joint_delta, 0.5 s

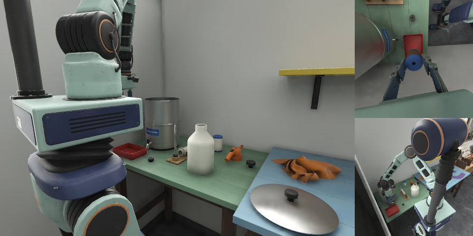R joints -29 36 26 111 -25 38 -40, 327 349 225, 0 0 -100, -94 -35 0, 49. Torso joints 434. Base. Camera -176 -486 388, 71 68 -20, 69 -72 -1

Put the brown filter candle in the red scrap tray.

R450599435494441401549490 B500500500
